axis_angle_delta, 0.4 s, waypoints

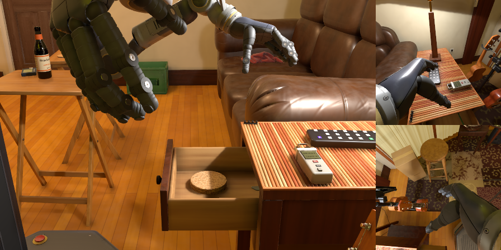R 422 -482 465, 62 22 -75, -24 -86 -45, 96, tips 15 -12 123, 21 106 124, 4 106 125, -13 107 122, -28 104 102. L 635 32 345, 20 -57 -80, -98 -10 -17, 96, tips 15 12 123, 21 -106 124, 4 -106 125, -13 -107 122, -28 -104 102. Camera 452 -834 539, -1 93 -37, 100 1 -1

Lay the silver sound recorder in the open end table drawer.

right position: -0.4 -8.1 3.3; rotation: 0.28 -0.96 -0.01 7.7
left position: 7.9 -8.4 -2.4; rotation: -0.80 0.31 -0.52 8.7
